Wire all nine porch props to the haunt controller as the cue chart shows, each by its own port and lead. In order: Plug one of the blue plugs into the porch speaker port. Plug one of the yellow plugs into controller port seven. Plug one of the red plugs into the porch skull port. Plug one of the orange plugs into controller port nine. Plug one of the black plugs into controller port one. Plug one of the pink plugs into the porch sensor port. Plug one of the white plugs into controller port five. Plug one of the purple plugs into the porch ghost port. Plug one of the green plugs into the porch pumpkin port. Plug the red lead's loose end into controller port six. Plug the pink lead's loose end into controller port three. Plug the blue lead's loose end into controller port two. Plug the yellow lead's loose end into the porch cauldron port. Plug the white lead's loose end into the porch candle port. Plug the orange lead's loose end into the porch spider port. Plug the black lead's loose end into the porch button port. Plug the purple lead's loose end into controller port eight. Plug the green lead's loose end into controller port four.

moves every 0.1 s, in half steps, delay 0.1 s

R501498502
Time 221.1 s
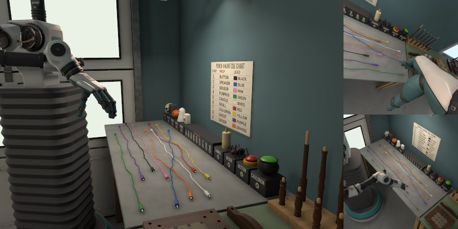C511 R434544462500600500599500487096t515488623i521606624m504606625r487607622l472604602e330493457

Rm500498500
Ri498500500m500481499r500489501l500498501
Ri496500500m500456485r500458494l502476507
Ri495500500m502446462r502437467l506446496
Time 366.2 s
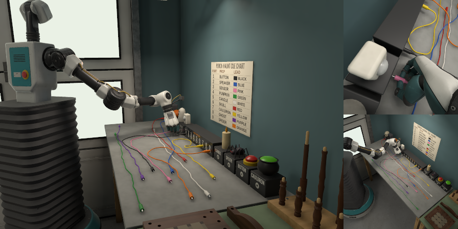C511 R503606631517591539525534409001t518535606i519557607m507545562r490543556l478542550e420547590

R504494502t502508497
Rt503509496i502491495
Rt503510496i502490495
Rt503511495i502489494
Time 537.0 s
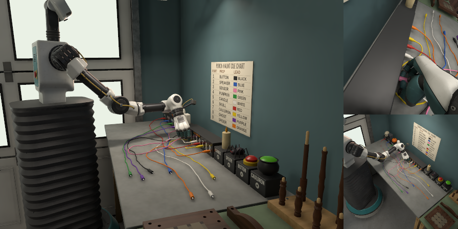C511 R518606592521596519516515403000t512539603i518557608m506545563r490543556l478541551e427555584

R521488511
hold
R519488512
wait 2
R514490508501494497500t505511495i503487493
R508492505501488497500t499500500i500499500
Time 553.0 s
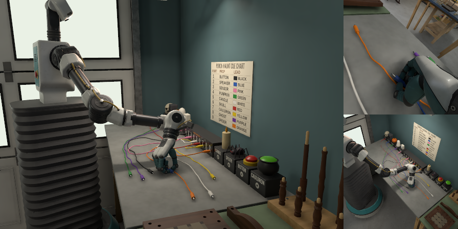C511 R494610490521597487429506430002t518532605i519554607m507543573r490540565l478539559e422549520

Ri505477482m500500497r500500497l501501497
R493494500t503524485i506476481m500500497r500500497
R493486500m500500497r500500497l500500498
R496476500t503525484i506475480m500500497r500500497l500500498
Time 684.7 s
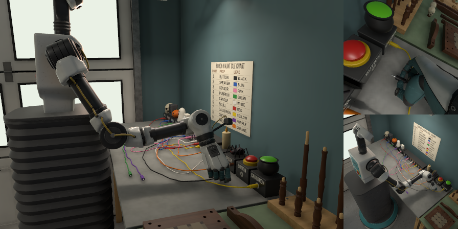C511 R541606465517595526528521406001t518535605i519558607m507545563r490543556l478541551e444566475

R531500512501498495500
R540500516
R537498515501500495500
R528496511
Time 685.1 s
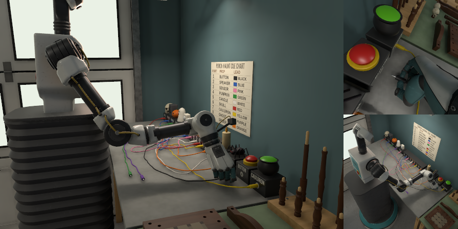C511 R547606467519594527529521407001t518535605i519558607m507545563r490543556l478541551e448564477

R519496508
R513496506
R512496504
R510496505
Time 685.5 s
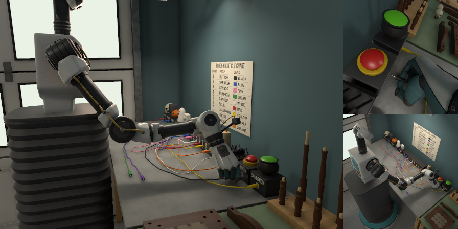C511 R550606468521594528530521407001t518535605i519558607m507545563r490543556l478541551e452561480

R508496505
R507496503
R507494503
R504496502
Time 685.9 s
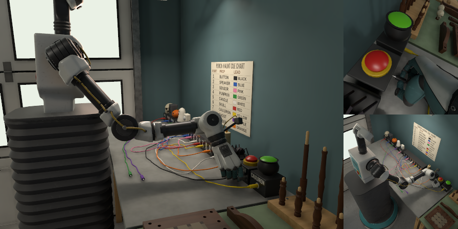C511 R553606469521594528530521407001t518535605i519558607m507545563r490543556l478541551e454560481

Rt501505498i501495498
Rt502507498i501494497
Rt502508497i501493497
Rt502509496i501492496
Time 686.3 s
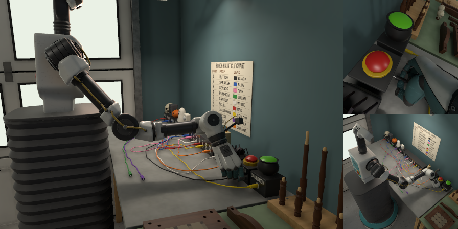C511 R553607469521594528530521407000t517536605i519557607m507545563r490543556l478541551e454560481

Rt503515492i503486492m500500501r500500501
Rt504522486i505479486
R502494503t504524484i505479484
R505494504i505478484m500500499r500500499
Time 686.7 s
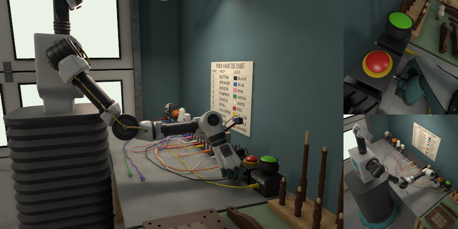C511 R553607469521594528530521407000t517537605i519556607m507545564r490543557l478541551e454560481

R509494507499502498500
R511494507499506498500
R511492507500508500500r500501499
R512490509500510500500
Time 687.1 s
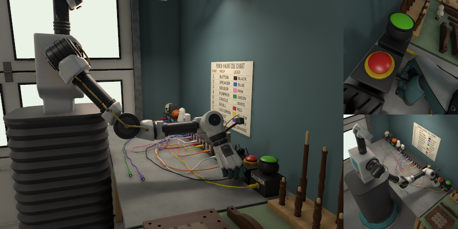C511 R554607469521594527528520406000t517537605i519557607m507545563r490543556l478541551e455559483

R514492508
R516492511501504497500
R518490510501502497500
R518488510
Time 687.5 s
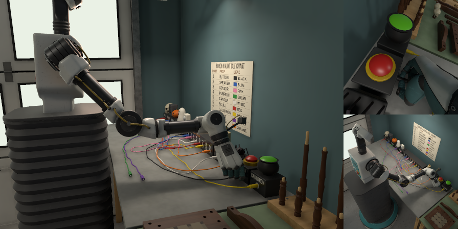C511 R555606470523594526523521405000t515538605i519557607m507545563r490543556l478541551e457557484

R516488511
R511490510
R512492512
R512494509
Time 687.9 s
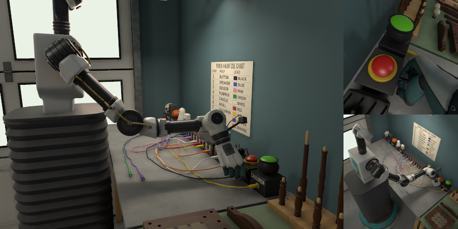C511 R556606470523594525522520405000t515538605i519557607m507545563r490543556l478541551e458556485

R514494508
R515492505
R517492506
R517492509
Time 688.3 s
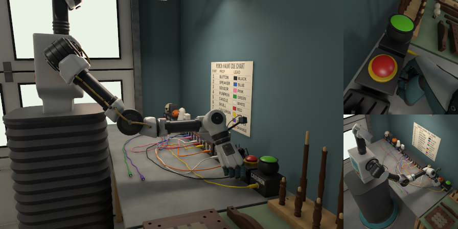C511 R556606470523594525522520405000t515538605i519557607m507545563r490543556l478541551e458556485

hold
hold
R510494505500496500500t504513493i503487493
R505494504499494503500t501500500i500499500
R501496502500492504500t500498500i500502500
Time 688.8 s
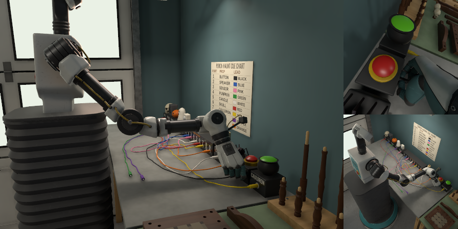C511 R556606470522594525523520405000t514537605i518557607m507545563r490543556l478541551e459556485

R496500500500492504500t500496501i500504500
R493500500t501494501i499506499m500499503r500499502l500499502
R489496497t503493502i499506500m500499506r500500504l500499504
R486484497500498500500t503497500i500503500m500500506r500499504l500499503
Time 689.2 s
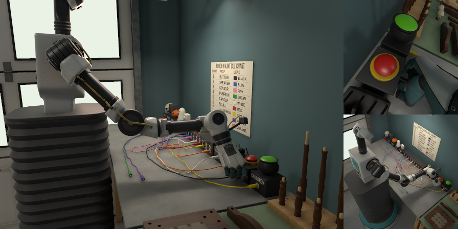C511 R556607470519594526526521406007t514531606i518563607m507544565r490543557l478541552e458556484

R482474497m500500506r500497504l501499505
R476468496i500499500m500500505r500497504
R470468492m499500504r500499505l501499504
R455474487l500500502
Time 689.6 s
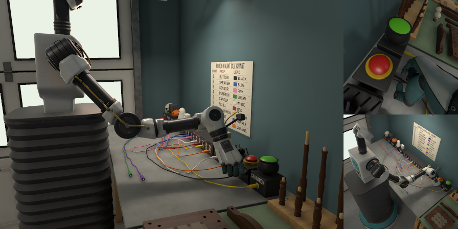C511 R553602469519594527527521406010t517529606i518564607m507544572r490540563l479539558e456558482

R444476485r500500502l500500501
R447480485m500500501
R459482490
R476490496
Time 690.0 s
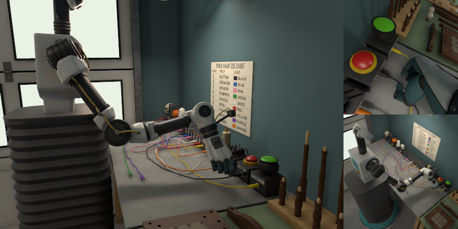C511 R543598466519594527527521406009t517530606i518564607m506543574r490540566l479539559e448564476

hold
hold
hold
hold
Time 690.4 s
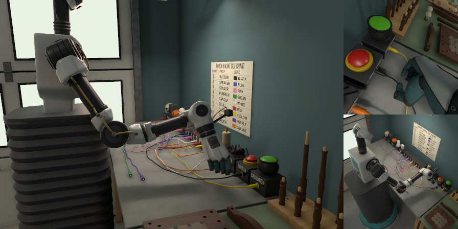C511 R541598466519595527527521406009t517530606i518564608m506543574r490540566l479539559e446565475

R490494483498508501500t501499500i500502500
R480494463499514503500
R467496438499524505500t500499500
R458496422499530505500
